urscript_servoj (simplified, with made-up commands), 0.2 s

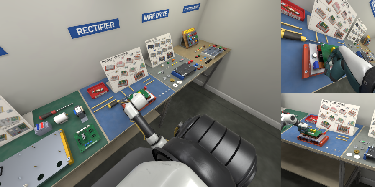R joints -2 6 114 -18 -77 35, 420 -319 81, 7 -5 -100, 82 -56 8, 1, tips 17 34 107, 19 56 109, 6 43 69, -10 41 62, -21 40 56. Torso joints 447. Base. Head -40 48. Camera 51 -54 699, 51 -43 -74, -64 -77 0
servoj([-0.0410, 0.1029, 1.9939, -0.3113, -1.3476, 0.6066])
rq_move(254)
set_thumb([0.017, 0.034, 0.107])
set_index([0.019, 0.056, 0.109])
set_middle([0.006, 0.043, 0.069])
set_ring([-0.010, 0.041, 0.062])
set_little([-0.021, 0.040, 0.056])
set_torso([0.447])
set_base([0.000, 0.000, 0.0000])
set_head([-0.6964, 0.8345])

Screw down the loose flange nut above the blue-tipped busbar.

servoj([-0.0115, 0.0440, 1.9542, -0.4351, -1.3862, 0.6944])
rq_move(255)
set_thumb([0.018, 0.038, 0.105])
set_index([0.020, 0.051, 0.106])
set_ring([-0.010, 0.041, 0.061])
set_base([0.000, 0.000, -0.0002])
